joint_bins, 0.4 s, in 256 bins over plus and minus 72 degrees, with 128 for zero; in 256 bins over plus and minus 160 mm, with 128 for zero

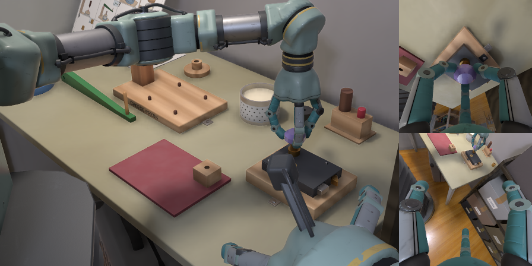R joints 60 46 -31 126 -113 98 -119, 427 -107 1062, 20 74 -64, 95 -30 -6, 142, tips 0 -82 147, 71 41 147, -71 41 147. L joints 70 48 -62 58 -140 113 -10, 576 443 832, 0 -9 -100, 94 35 -3, 36, tips 0 25 145, 23 -13 145, -23 -14 145. Torso joints 316. Base. Camera 285 -449 1448, 9 83 -55, 99 -13 -4

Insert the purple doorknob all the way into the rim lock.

128 128 128 128 128 128 128 255 128 128 128 128 128 128 128 128 128 130 130 127 131 128 130 129 56 128 153 142 157 111 149 99 110 149 128 128 128 128
